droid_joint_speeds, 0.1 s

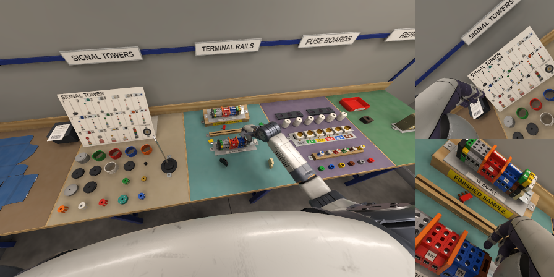R joints 9 33 -16 99 27 -62 20, 542 -286 54, -1 7 -100, 100 2 -1, 40, tips 15 9 124, 15 84 125, 7 44 71, -10 41 62, -22 40 56. L joints -44 83 90 108 92 -99 12, 378 506 522, 0 0 -100, -100 0 0, 96, tips 15 12 123, 21 -106 124, 4 -106 125, -13 -107 122, -28 -104 102. Torso joints 822. Base. Head -9 54. Camera 122 -11 703, 58 -9 -81, -15 -99 0

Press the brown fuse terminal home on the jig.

[0.09, 0.06, 0.11, 0.09, 0.24, -0.05, -0.03, 0.59, 0.000, 0.000, 0.000, 0.000, 0.000, 0.000, 0.000, 0.000, 0.000, 0.000, 0.000, 0.000, 0.002, -0.001, 0.010, 0.00, 0.01, 0.00, 0.00, 0.00, 0.00, 0.01, 0.00, 0.000, 0.000, 0.000, 0.000, 0.000, 0.000, 0.000, 0.000, 0.000, 0.000, 0.000, 0.000, 0.000, 0.000, 0.000, 0.000, 0.000, 0.000, 0.00, 0.00, 0.00]
